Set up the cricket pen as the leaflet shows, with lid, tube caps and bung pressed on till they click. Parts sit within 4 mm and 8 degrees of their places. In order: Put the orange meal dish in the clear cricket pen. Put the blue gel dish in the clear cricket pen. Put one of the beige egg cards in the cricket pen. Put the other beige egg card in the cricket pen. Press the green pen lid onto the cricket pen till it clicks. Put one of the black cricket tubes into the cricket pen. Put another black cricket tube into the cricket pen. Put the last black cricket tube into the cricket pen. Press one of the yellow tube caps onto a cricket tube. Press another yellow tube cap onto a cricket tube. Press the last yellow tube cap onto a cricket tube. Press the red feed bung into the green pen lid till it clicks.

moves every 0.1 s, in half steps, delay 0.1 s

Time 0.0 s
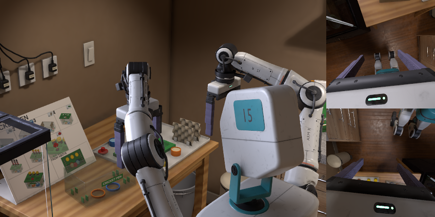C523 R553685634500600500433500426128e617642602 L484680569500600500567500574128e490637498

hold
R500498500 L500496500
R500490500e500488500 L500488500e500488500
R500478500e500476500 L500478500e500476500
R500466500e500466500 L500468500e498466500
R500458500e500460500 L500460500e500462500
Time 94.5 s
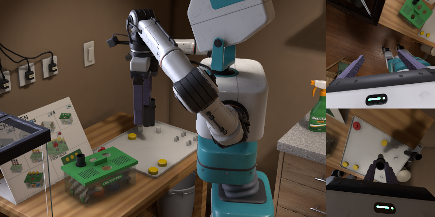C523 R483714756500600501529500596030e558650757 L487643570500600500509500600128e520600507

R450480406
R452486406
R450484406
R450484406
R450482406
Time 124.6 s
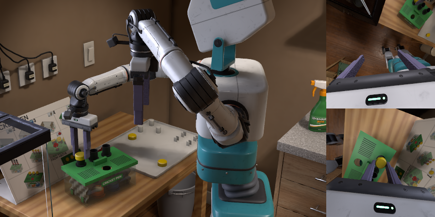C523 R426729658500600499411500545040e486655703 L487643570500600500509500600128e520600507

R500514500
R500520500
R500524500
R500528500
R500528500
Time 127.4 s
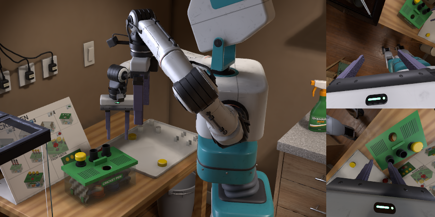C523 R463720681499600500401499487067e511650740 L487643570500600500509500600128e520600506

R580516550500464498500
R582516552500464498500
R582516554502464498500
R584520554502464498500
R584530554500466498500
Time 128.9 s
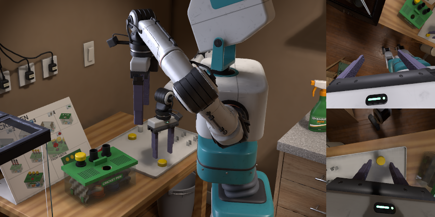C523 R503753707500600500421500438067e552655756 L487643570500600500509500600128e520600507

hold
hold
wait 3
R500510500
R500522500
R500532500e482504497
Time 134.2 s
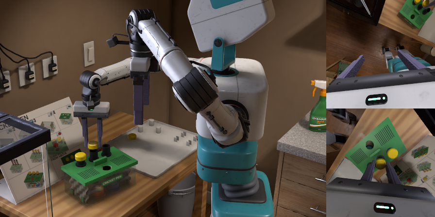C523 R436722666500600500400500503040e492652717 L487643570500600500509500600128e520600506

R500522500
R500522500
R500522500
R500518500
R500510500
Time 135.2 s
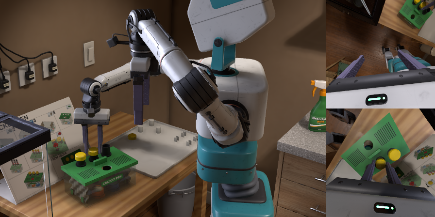C523 R436729667500600500400500503040e492655717 L487643570500600500509500600128e520600506

R500520500
R500524500
R500528500
R500528500
hold
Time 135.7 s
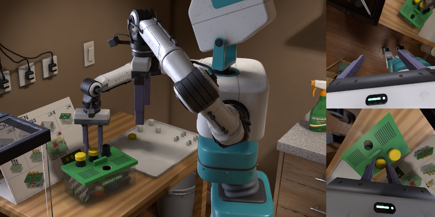C523 R436729667500600500400500504040e492655717 L487643570500600500509500600128e520600506

hold
hold
R500514502500500500511
R500504502
R500500500
hold
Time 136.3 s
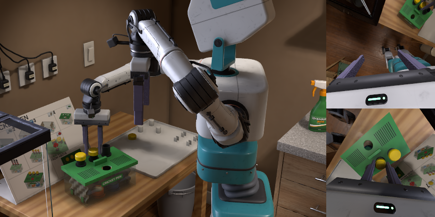C523 R436730667500600500400500504050e492655717 L487644570500600500509500600128e519600506

hold
R500500500
hold
hold
R500486500
R502468504
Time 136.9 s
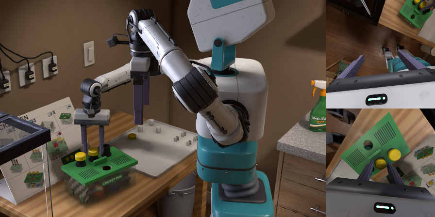C523 R436729667500600500400500504051e492655717 L487643570500600500509500600128e520600507

R505446518500498500500
R512440539500494498500
R521468567500490500500e532478552
R528504591500488500500
R531526602500488498500
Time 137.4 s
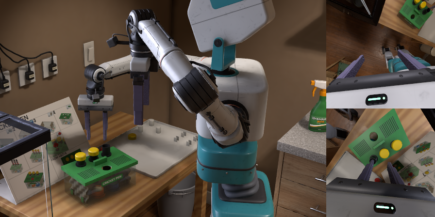C523 R440719681499600500400499497051e499649728 L487643570500600500509500600128e520600506

R531534602500488498500
R531536600500488500500
R531536600500486500500
R531536602500486498500
R531536602500486498516
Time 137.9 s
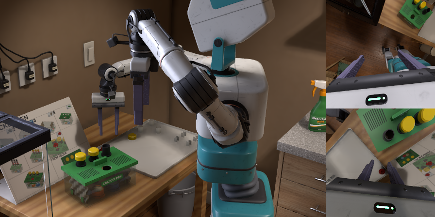C523 R448728705500600500401500486051e512653741 L487643570500600500509500600128e520600506

R531536602500486500500
R531536600502486500500
R529534599502488500500
R529536599500488500500e545500520
R529536601500488500500e537498516
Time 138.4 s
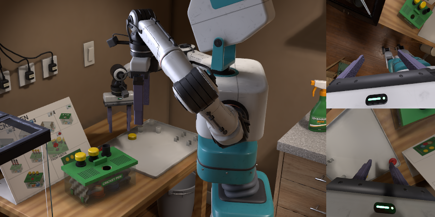C523 R458739736500600500404500472067e530655751 L487643570500600500509500600128e520600506

R529534601502488500500
R531536600500488500500
R532536598500490500500
R526534583502492500500
R517530563502494500500
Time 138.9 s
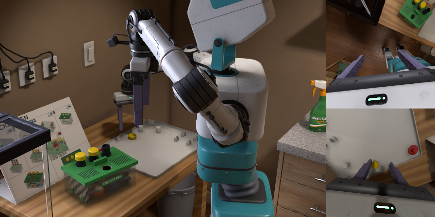C523 R466749762500600499407500463067e536657753 L487643570500600500509500600128e520600506

R510524539
R505520520
R504516510
R502512502
hold
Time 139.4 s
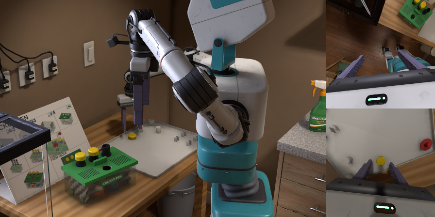C523 R467754768500600500408500461067e536659752 L487643570500600500509500600128e520600506

hold
hold
hold
R500500502
hold
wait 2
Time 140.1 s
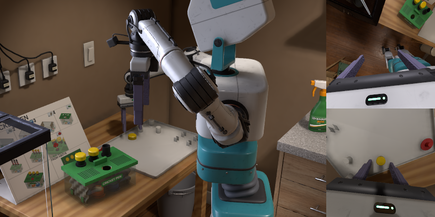C523 R467754768500600500408500462067e535659752 L487643570500600500509500600128e520600506

R500510500
R500522500
R500532500
R500536500
R500532502
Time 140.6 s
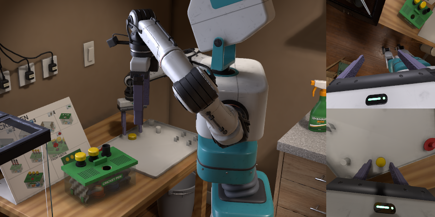C523 R467760768500600500408500462067e533661751 L487643570500600500509500600128e520600506

R500526502
hold
R500504498
R500500500
R500500500500498500463
hold
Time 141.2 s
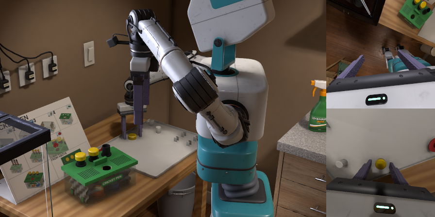C523 R467763768500600500408500461067e532663751 L487643570500600500509500600128e520600506

R500500500
hold
hold
hold
hold
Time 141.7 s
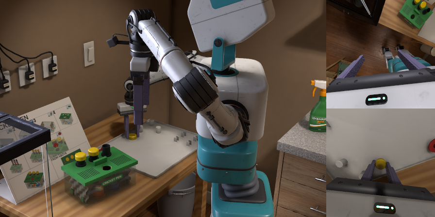C523 R467763768500600500408500461040e532663751 L487643570500600500509500600128e520600506

hold
R500484500500502500500
R498466498
R497438486500504500500
R493418470500508500500
R489416445500512500500
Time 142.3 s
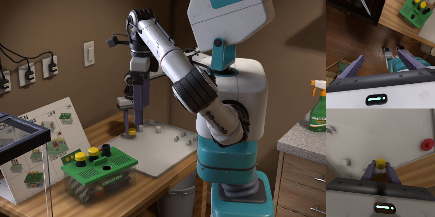C523 R467754766500600500407500463040e535660752 L487643570500600500509500600128e520600506

R483426425498514500500
R482440411498514498500
R478452403498512498500e480484495
R477464397500514500500e468488491
R477468395500514500500e465492488
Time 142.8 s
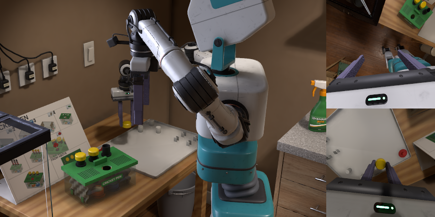C523 R462736744500600500403500475040e536654753 L487643570500600500509500600128e519600507

R479472393498514500500
R477472395498516500500
R477472395498516500500
R477472395498514500500
R477472393498514500500
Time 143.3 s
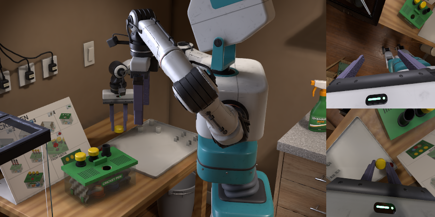C523 R456728715500600500401500489040e525653748 L487643570500600500509500600128e519600507

R477472395500514500500e438488461
R477472395500512500500
R477474397498512500500
R480480411498510500500
R485488429500506500500
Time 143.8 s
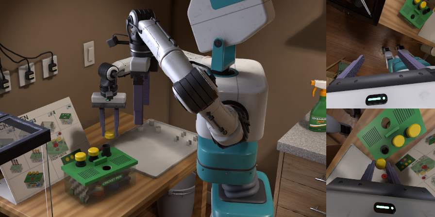C523 R449721686500600500400500501040e508650737 L487643570500600500509500600128e520600507

R490498451
R493506472
R497510486
R498510496
hold
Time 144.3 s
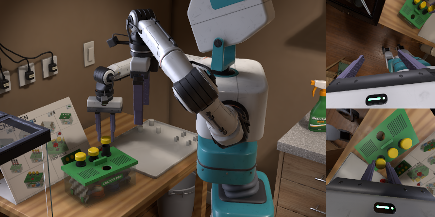C523 R447721677500600500400500503040e501651730 L487643570500600500509500600128e520600507

hold
hold
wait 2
R500510500
R500518502
R500522502
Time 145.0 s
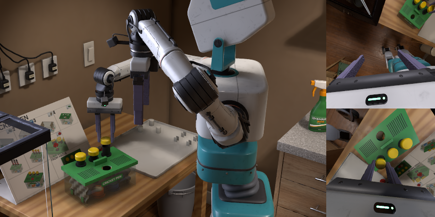C523 R447723677500600500400500503040e501651730 L487643570500600500509500600128e520600507

R500522502
R500522500
R500518500
R500510500
hold
